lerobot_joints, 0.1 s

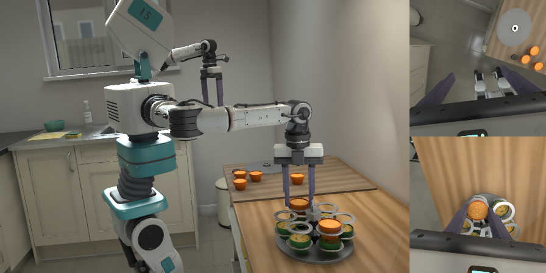R joints 80 105 -82 93 93 -88 -59, 278 -627 954, 0 0 -100, 73 -69 0, 53. L joints 126 27 -99 91 -58 98 -116, 428 103 1166, 0 0 -100, 0 -100 0, 128. Torso joints 384. Base. Camera -367 -1338 1373, 44 87 -22, 88 -47 -8
{"right_j1.pos": 80.1, "right_j2.pos": 105.1, "right_j3.pos": -82.2, "right_j4.pos": 92.9, "right_j5.pos": 92.6, "right_j6.pos": -88.2, "right_j7.pos": -58.7, "right_grip.pos": 42, "left_j1.pos": 126.0, "left_j2.pos": 26.6, "left_j3.pos": -98.5, "left_j4.pos": 91.0, "left_j5.pos": -57.9, "left_j6.pos": 97.5, "left_j7.pos": -115.9, "left_grip.pos": 100, "t1.pos": 384.3, "forward.pos": 0.0, "left.pos": 0.0, "turn_left.pos": 0.0}

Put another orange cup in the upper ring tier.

{"right_j1.pos": 80.1, "right_j2.pos": 105.1, "right_j3.pos": -82.2, "right_j4.pos": 92.8, "right_j5.pos": 92.6, "right_j6.pos": -88.2, "right_j7.pos": -58.7, "right_grip.pos": 50, "left_j1.pos": 126.0, "left_j2.pos": 26.6, "left_j3.pos": -98.6, "left_j4.pos": 91.0, "left_j5.pos": -57.9, "left_j6.pos": 97.5, "left_j7.pos": -115.9, "left_grip.pos": 100, "t1.pos": 384.3, "forward.pos": 0.0, "left.pos": 0.0, "turn_left.pos": 0.0}
